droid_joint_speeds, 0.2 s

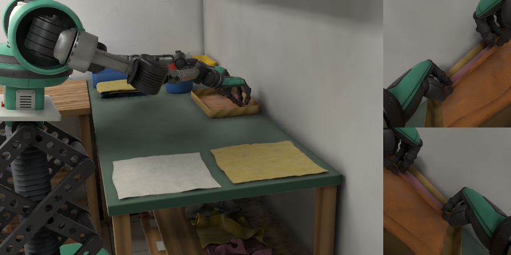R joints 72 7 -77 54 7 -44 67, 734 15 35, 41 0 -91, 90 13 41, 3, tips 15 39 123, 22 50 126, 4 62 125, -12 51 122, -28 52 109. L joints 59 27 -49 60 42 -26 6, 753 180 36, 42 -8 -91, -85 31 -42, 0, tips 15 -34 123, 21 -47 125, 4 -51 124, -12 -47 122, -28 -49 109. Torso joints 222. Base. Camera -88 -1597 533, 34 89 -31, 93 -37 -4

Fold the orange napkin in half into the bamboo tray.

[0.04, 0.01, 0.03, 0.09, 0.10, -0.15, -0.08, 1.00, 0.000, 0.000, 0.000, 0.000, 0.000, 0.000, 0.000, 0.000, 0.000, 0.000, 0.000, 0.000, 0.000, 0.000, 0.000, 0.07, 0.05, -0.03, 0.05, 0.19, -0.12, -0.10, 1.00, 0.000, 0.000, 0.000, 0.000, 0.000, 0.000, 0.000, 0.000, 0.000, 0.000, 0.000, 0.000, 0.000, 0.000, 0.000, 0.000, 0.000, 0.000, 0.00]
